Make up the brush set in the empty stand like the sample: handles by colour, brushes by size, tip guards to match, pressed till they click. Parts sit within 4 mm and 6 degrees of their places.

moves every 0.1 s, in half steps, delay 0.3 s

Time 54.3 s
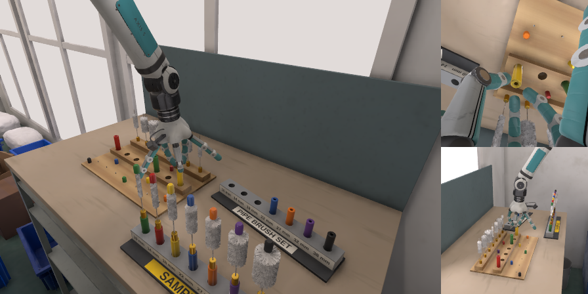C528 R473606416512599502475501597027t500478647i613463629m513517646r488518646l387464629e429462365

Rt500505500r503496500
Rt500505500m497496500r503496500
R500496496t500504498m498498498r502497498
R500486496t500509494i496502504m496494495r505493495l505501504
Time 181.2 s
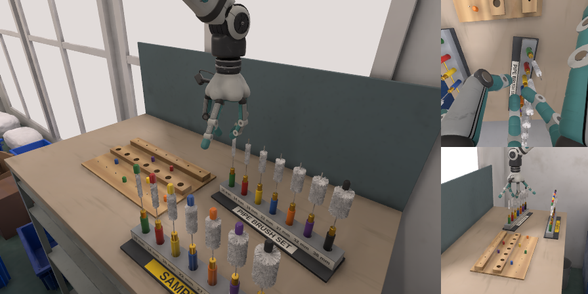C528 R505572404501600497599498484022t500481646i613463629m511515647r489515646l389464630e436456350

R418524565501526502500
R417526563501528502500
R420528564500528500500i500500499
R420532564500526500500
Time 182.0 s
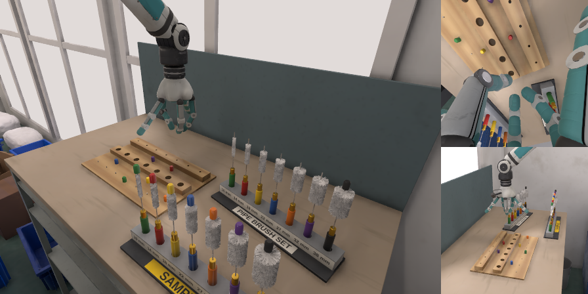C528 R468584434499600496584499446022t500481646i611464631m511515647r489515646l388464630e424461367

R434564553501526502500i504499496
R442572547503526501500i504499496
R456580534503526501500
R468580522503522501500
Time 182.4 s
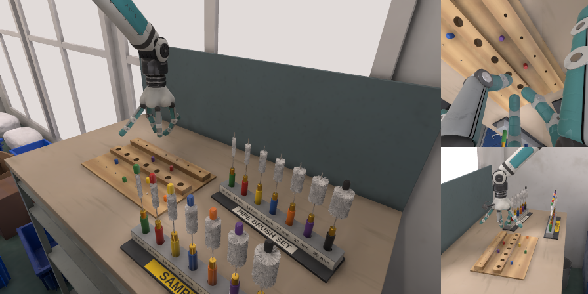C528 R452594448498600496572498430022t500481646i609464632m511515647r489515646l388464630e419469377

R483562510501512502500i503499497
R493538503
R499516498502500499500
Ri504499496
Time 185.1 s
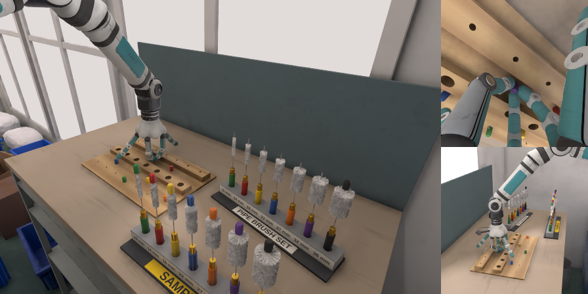C528 R443623457496600498555500417009t500487646i609465633m507509646r493509646l392465634e418490389

R571446436i498501501
R576448431499500498500m495494496l502500501
R576450431501500497500r504494497l504502503
R576452431
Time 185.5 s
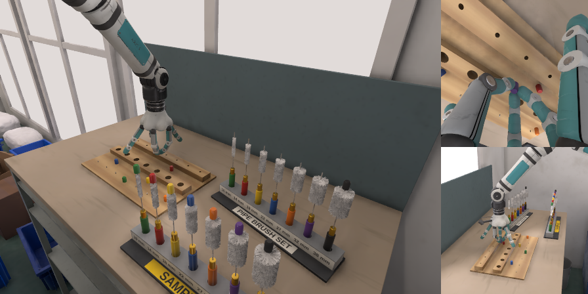C528 R452612450496600498555501417008t500488645i600467640m507510646r493510645l400467640e422480383

R576454431
R578454430r505494496l501500500
R579454432
R578456430499500498500
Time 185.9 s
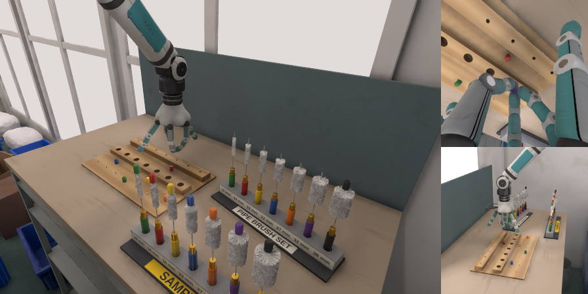C528 R469601435497600499555501417008t500488645i595469643m507510646r493510646l402468642e429470372

R578456430l502501501
R578456430l504501502
R578456430
R578458430
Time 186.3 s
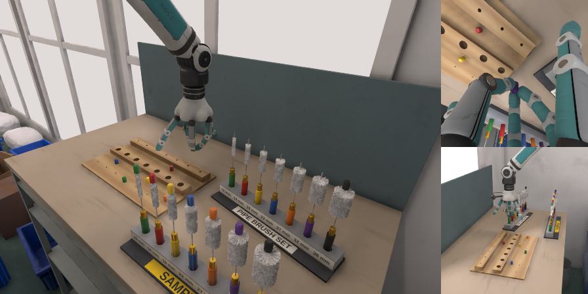C528 R486592421497600499556501417008t500488645i595469643m507510646r493510646l404469642e435464362

R578458430501502497500l503501501
R580458430
R580458430l503501501
R580462430
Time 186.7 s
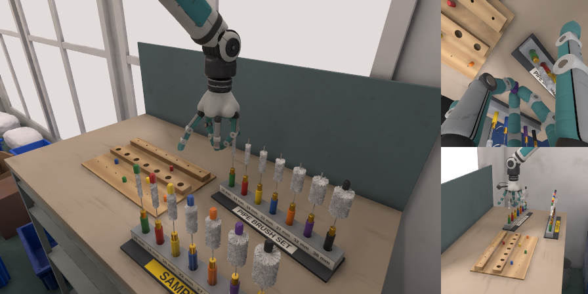C528 R503583406498600499555500417008t500488645i595469643m507510646r493510646l407470644e440461353

R579464428
R579464428
R580464430501500497500
R580470430
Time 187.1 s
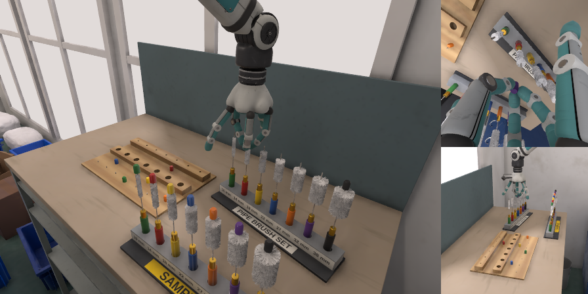C528 R521574391498600500555500416008t500488645i595469643m507510646r493510646l411471645e446461345

R581476427
R578486430
R570496438
R547510458
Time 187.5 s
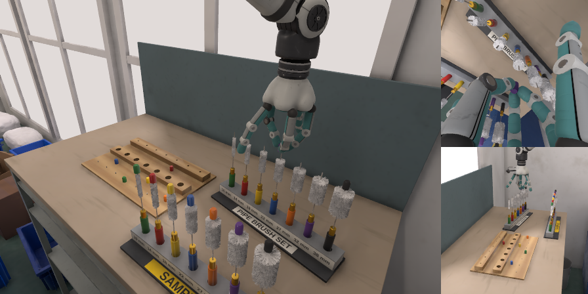C528 R539567375499600500555501416008t500488645i595469643m507510646r493510646l411471645e452464338

R521518479
R505514491
hold
R497498499501500497500
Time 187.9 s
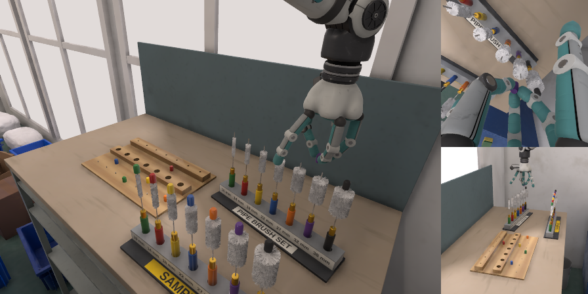C528 R553566363499600500555501416008t500488645i595469643m507510646r493510646l411471645e461473333

hold
hold
Rt500507496r506494495
hold
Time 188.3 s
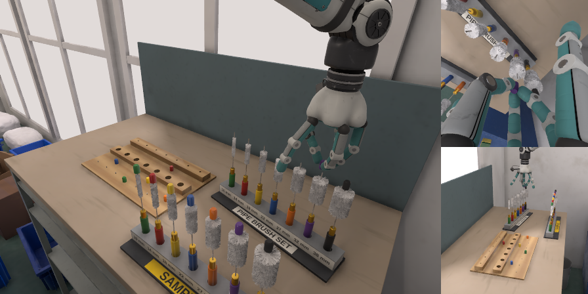C528 R554568362500600500555500416008t500488645i595469643m507510646r493510646l411471645e461474333

R496498500
hold
R496498500
hold
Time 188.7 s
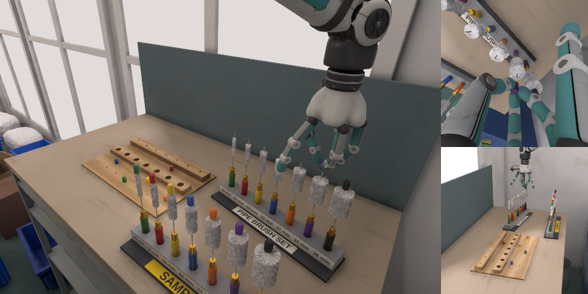C528 R554568362500600500555500416008t500488645i595469643m507510646r493510646l411471645e461474333

hold
hold
R505502502502500504500t500514491i506498496m492490492r509490492l497499499
R511508504501500506500t500522484m487483486r513484486
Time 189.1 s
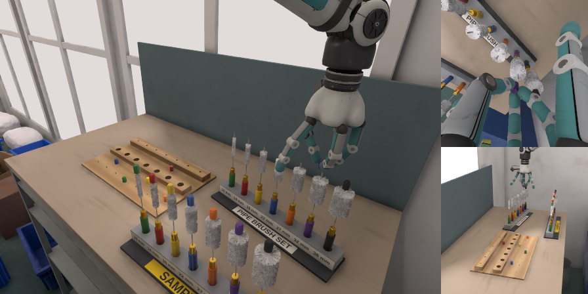C528 R554568362500600500555500416008t500488645i595469643m507510646r493510646l411471645e461474333

R509516500501500506500t500523483m487482485r514482485l499500500
R504518498i503499498
R499518498t500522484l502501501
R497516499
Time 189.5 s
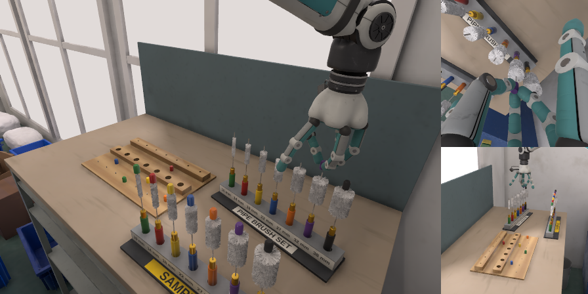C528 R555570363497600501555502416007t500489645i598468641m507509645r494510645l408470644e463477334

R497520499r512482485
R497522499
R497524499
R497530499501500502500
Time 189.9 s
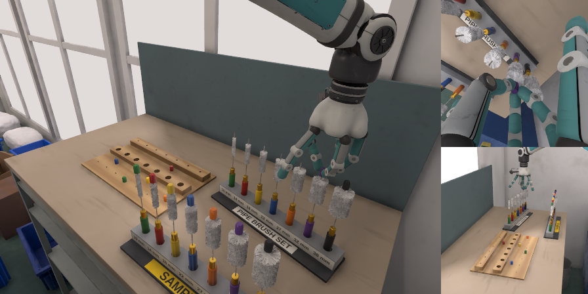C528 R556574363496600501555503416007t500489645i600468640m507509645r495509645l410471645e465481334

R497528499
hold
R495506498
R494494496
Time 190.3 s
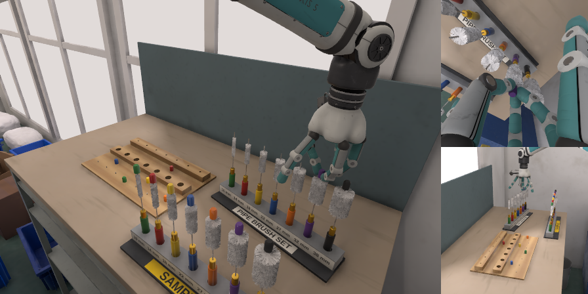C528 R556577363496600502555503416004t500489644i600468640m504507643r495510645l410471645e465482334

R496484497
R496476497
R497474499t500518488i499500501m492488491r507485490l502501501
R497482499t500515490m493489492r506486491
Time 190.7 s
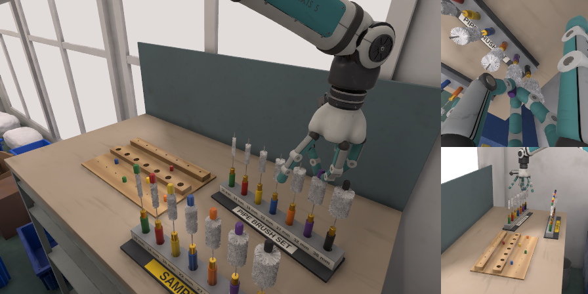C528 R556576363496600501555504416005t500489645i600468640m504507643r496510645l410471645e465483334

R497492499l501500500
R497496499t500516490r506486491
hold
hold
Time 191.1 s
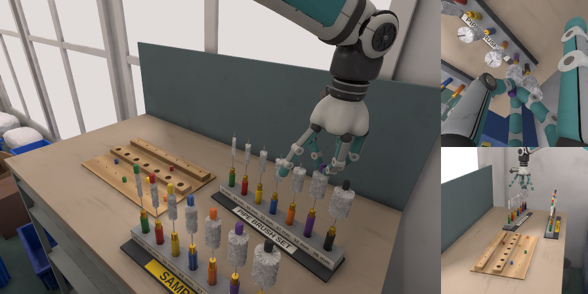C528 R556572363496600502555504416005t500488645i599468641m504508644r496510645l411471645e465481334

hold
R497506499
R497516499
R497520499
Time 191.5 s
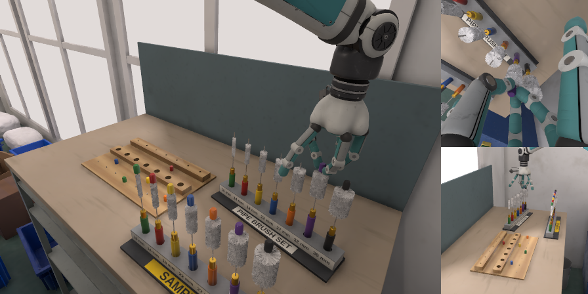C528 R556572363496600502555504416005t500488645i599468641m504507644r495510645l411471645e465480334

R499518498t500513492m495492495r505490494
R499512498t500504497m498497498r502496498
Rt500499500m500501500r500501500
hold
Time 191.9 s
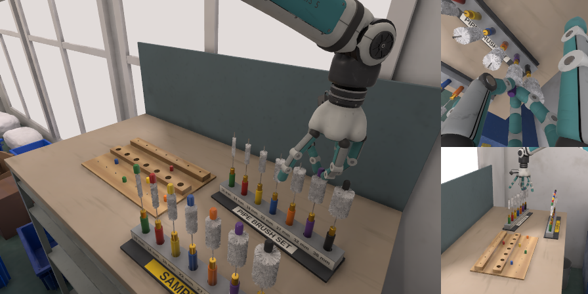C528 R556576363496600501555504416005t500488645i599468641m504507644r495510645l411471645e465482334

R497502499m501501500r499501500
Rt500499500m501501500
Rt500497500m502502500r499502500
R496498497m501502500
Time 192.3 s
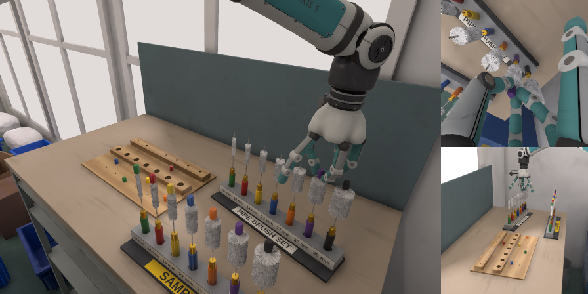C528 R556577363496600502555504416008t500486646i599468641m505508644r495511645l411471645e465482334

Ri503499498m502503501r498502500l494498497
Rt500499501i507498495m503504502r497502501l487496493
Rt500498501i510497492m503504502r497502501l487496492
Rr497502501l487496492
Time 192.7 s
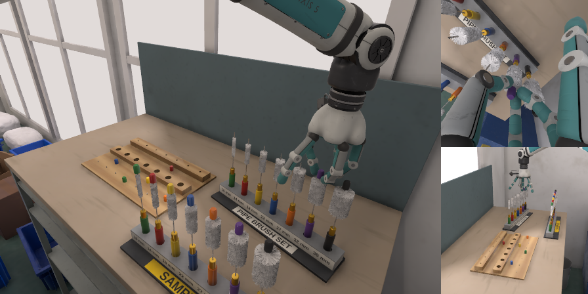C528 R556577363496600501555504416013t500483646i599468641m507510644r493513645l411471645e465482334

Rt500499500i504499496l490497493
Ri504499497
Rr498501501
R497496499
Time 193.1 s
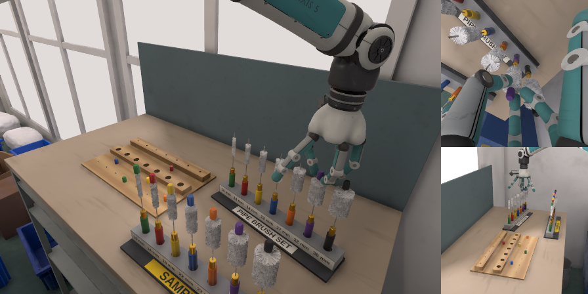C528 R556577363496600501555504416019t500482646i606466635m510514646r490514646l395466636e465482334

R497484499i504498497
R494470501
R474452510i503499497m501501500l498499498
R448444520i503499497m501501501r501500500l497499497
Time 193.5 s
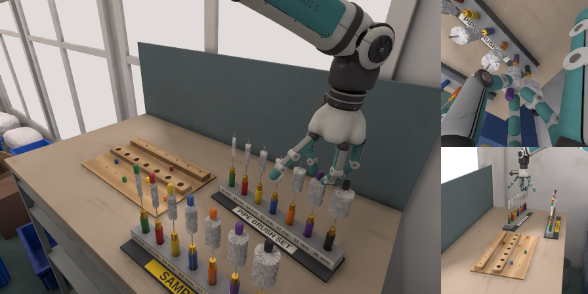C528 R556576363496600501555504416020t500482646i608465634m510514646r489515647l391465633e465482334

R421452530497500499500l497499497
R403472539
R396486542i501500499l498499499
R396494542
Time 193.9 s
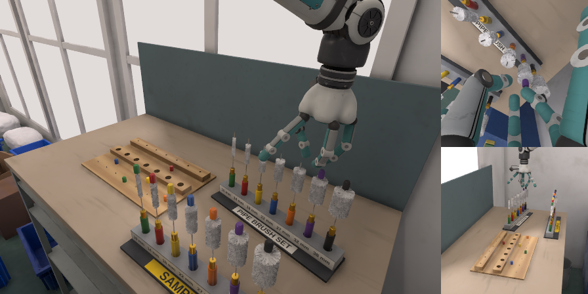C528 R548567366496600501555503416021t500482646i611464630m511515646r489515647l389464631e460473334

R396502542498502501500
R398506541
R397508539l499500499
R397510539
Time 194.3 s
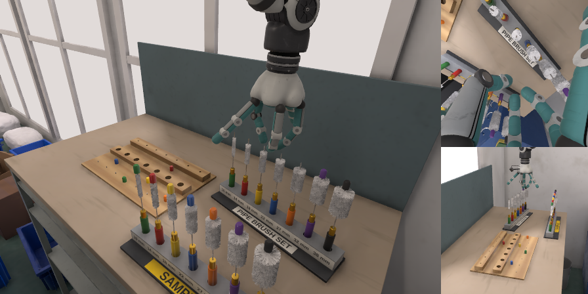C528 R526564375497600500555502416021t500482646i612464629m511515647r489515647l387463629e447457337

R397516539
R400522540
R403530539
R407540537498502501500
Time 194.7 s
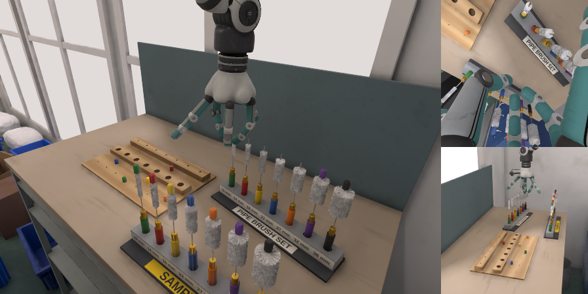C528 R504567385497600499554501416021t500482646i613464629m511515647r489515647l389464631e435449339

R412550534
R418562532
R427574528
R436584523r499500500
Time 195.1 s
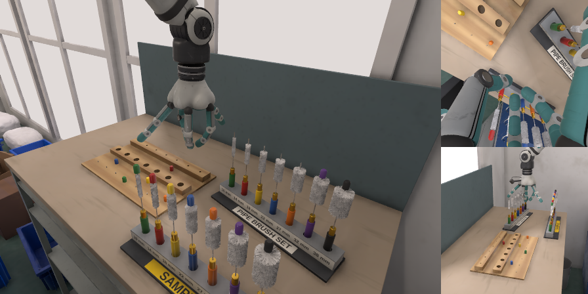C528 R483575394497600498553500415021t500482646i613464629m511515647r489515647l389464631e427446343

R450592517500500500500
R461598512500502500500
R475598507
R486590502
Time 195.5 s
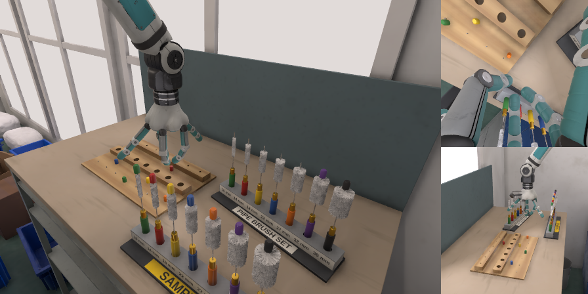C528 R468592400497600498553500415021t500482646i613464629m511515647r489515647l389464631e426450352

R493566499500500500500
R497540499
R499516498
R498504496
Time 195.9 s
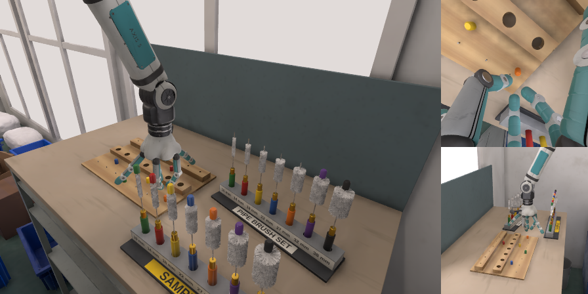C528 R463613402496600497553499415022t500482646i613464629m511515647r489515647l389464631e431461363

hold
hold
hold
hold
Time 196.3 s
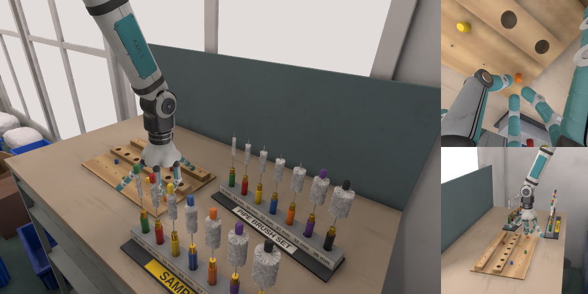C528 R463617402497600497553499415022t500482646i613464629m511515647r489515647l389464631e433465365

R501496497
hold
hold
R500498496
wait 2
R505510497
R511524495503500501500t500501501m499498500r501499500
R509532496t500504501m497496500r503496500
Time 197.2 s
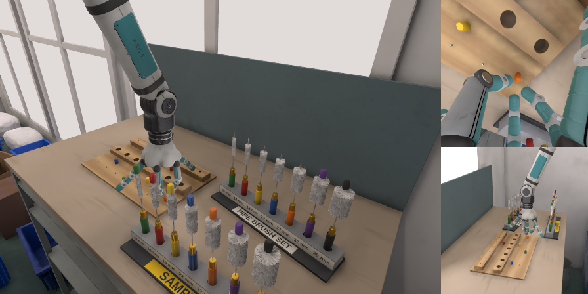C528 R463617402497600497553499415022t500482646i613464629m511515647r489515647l389464631e433465365

R503532496t500505500m497496500
R499518498t500506500m496495500r504496500
Rt500505500r504495500
R499498498t500503498i500500501m498497498r502497498
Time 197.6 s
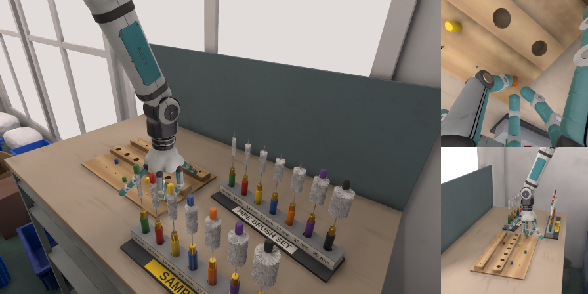C528 R464621402496600498553500415019t500483647i613464629m510514647r489514647l389464631e436469366

Rt500506496i497501503m497495496r503496496l501500501
Rt500508494i494502505m495493495r504495495l504501504
Rt500507496i492502507m497495496r503496497l507502506
R501490497t500506497i493502505m497495497l507502506
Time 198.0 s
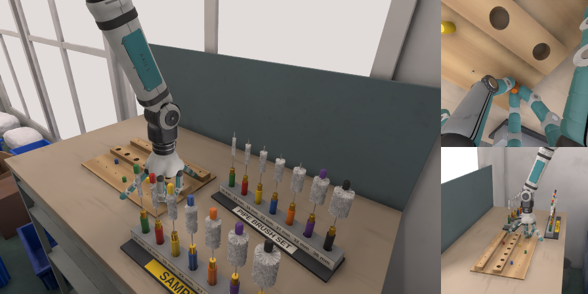C528 R464624402496600498553500415010t500487648i613463629m508511648r492511648l389464631e436470367

R501476497i496501503l506502505
R498452496i497501502l505502504
R498424496i495502503
R501404497
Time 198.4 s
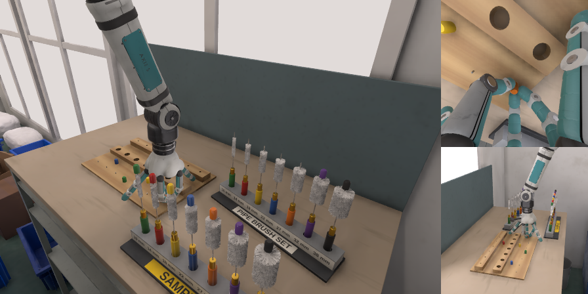C528 R464623402496600498553500415009t500488646i604466637m507510646r492510646l395466636e436470367

R505392496i495502503m496495497
R514390491t500507495i495502503m496494496r504496497
R526392485500500500500t500509495i495501503m495493496r504495497l501500500
R544402481i496501502
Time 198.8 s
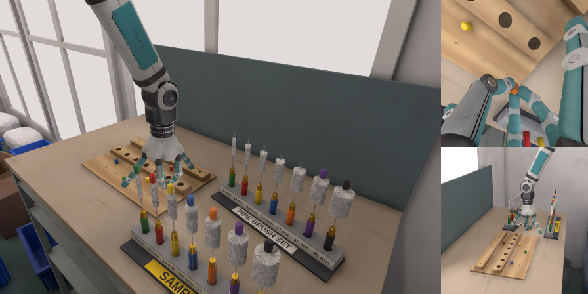C528 R464609402496600498553501415009t500488646i598468641m507510646r492510646l399467640e431460361

R561412476499500498500m495493495
R574426470r504494496l504501502
R586438466i498501501l506502503
R593452463502500499500
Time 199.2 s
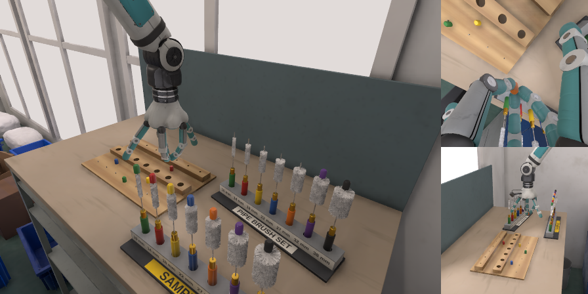C528 R470586399497600499553501415009t500489646i593470644m507510647r493511646l401468640e425448350

R599464462l505502503
R601474461i498500500l505502502
R602480459499498498500
R602484459
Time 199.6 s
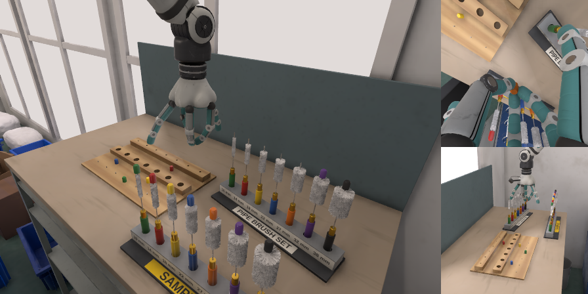C528 R489572393497600499553501415008t500488646i591471645m507510646r492510646l406469643e428446343

R603488461501500497500
R603490461
R602490459501500497500
R600494460
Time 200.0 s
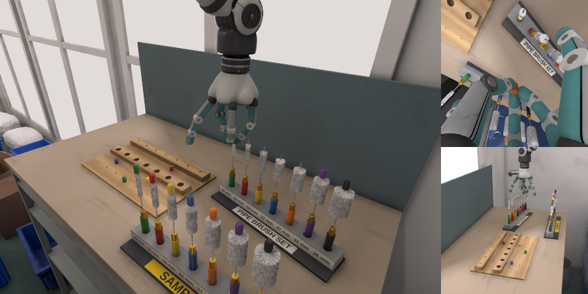C528 R511567385498600499553501415008t500488646i589471645m507510646r492510646l411471645e438451340

R595500462501500497500
R574508470
R546512481
R523510492
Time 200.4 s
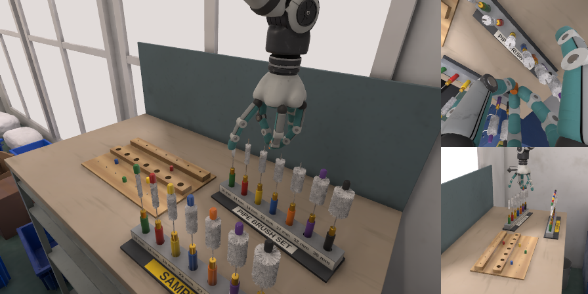C528 R534566376499600500553501415008t500488646i589471645m507510646r492510646l411471645e450461338

hold
R499500498
R499498498499500498500
R499498498
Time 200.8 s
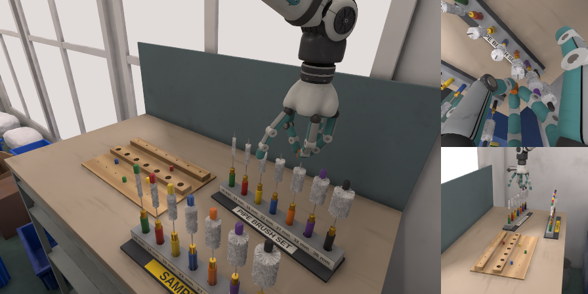C528 R546568372499600501553501415008t500488646i589471645m507510646r492510646l411471645e457470337

hold
Rm496493496r505495497
hold
R496498500
